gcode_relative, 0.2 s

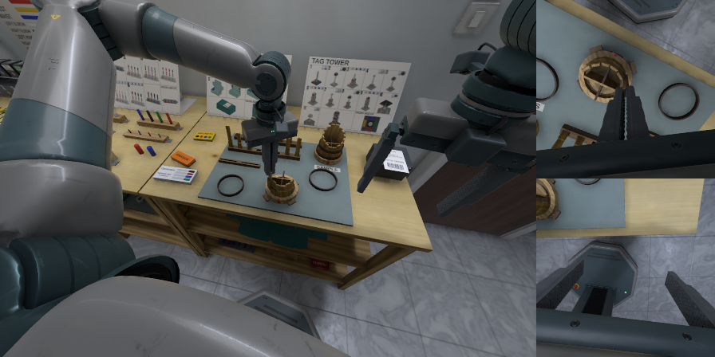R 399 -130 244, 0 0 -100, 0 -100 0, 128. L 473 165 127, -1 0 -100, -70 72 0, 4. Base. Camera 128 29 520, 60 24 -76, 37 -93 0

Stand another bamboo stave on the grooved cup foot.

T1 G91 G1 X-0.4 Y-0.3 Z0.1
T2 G91 G1 X0.0 Y0.0 Z0.0 A0.0 B0.0 C0.0 S0.5
